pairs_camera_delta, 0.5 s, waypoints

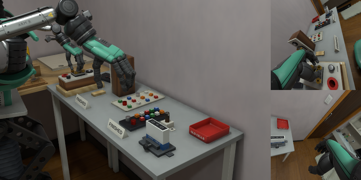R -59 -16 824, 4 93 38, 98 3 -19, 60, tips 15 9 124, 21 84 125, 4 84 125, -12 85 122, -27 87 109. L -322 -117 1634, 1 92 38, -92 -14 37, 24, tips 15 -27 124, 24 -67 125, 6 -67 125, -10 -40 66, -21 -39 59. Base. Camera 645, -3 -92 -39

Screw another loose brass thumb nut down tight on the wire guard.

R: position x=+1 y=+0 z=+0 grip=+1 thumb thumb_x=+0 thumb_y=-1 thumb_z=+0 index index_x=+0 index_y=+0 index_z=+0 middle middle_x=+0 middle_y=+0 middle_z=+0 ring ring_x=+0 ring_y=+0 ring_z=+0 little little_x=+0 little_y=+0 little_z=+0 | L: position x=+1 y=+1 z=-2 rotation rx=-0.9 ry=-41.3 rz=-17.1 grip=+1 thumb thumb_x=+0 thumb_y=+0 thumb_z=+0 index index_x=+1 index_y=+0 index_z=+0 middle middle_x=+0 middle_y=+0 middle_z=+0 ring ring_x=+0 ring_y=+0 ring_z=-1 little little_x=+0 little_y=+0 little_z=+0
